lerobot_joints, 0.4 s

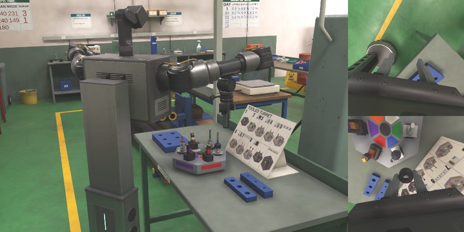R joints 105 47 -115 120 -74 2 -114, 447 -321 225, 0 -2 -100, 99 10 -1, 34. L joints 109 55 -120 110 -73 5 -142, 470 401 232, 0 0 -100, 96 -27 0, 58. Torso joints 895. Base. Camera -1162 -922 751, 84 48 -27, 49 -87 -2
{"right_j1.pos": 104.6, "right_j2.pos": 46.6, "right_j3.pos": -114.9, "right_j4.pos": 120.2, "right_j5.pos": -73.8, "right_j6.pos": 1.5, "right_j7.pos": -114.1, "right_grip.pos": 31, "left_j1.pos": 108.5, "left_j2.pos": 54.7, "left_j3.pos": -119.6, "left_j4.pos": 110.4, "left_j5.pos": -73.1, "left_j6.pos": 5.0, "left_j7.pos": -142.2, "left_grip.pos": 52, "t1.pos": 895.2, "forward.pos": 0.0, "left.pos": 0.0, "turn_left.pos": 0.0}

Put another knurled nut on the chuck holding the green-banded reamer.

{"right_j1.pos": 102.9, "right_j2.pos": 31.5, "right_j3.pos": -113.5, "right_j4.pos": 114.9, "right_j5.pos": -71.2, "right_j6.pos": 2.9, "right_j7.pos": -132.0, "right_grip.pos": 0, "left_j1.pos": 108.2, "left_j2.pos": 54.6, "left_j3.pos": -119.6, "left_j4.pos": 110.4, "left_j5.pos": -72.8, "left_j6.pos": 4.8, "left_j7.pos": -142.2, "left_grip.pos": 52, "t1.pos": 897.5, "forward.pos": 0.0, "left.pos": 0.0, "turn_left.pos": 0.0}
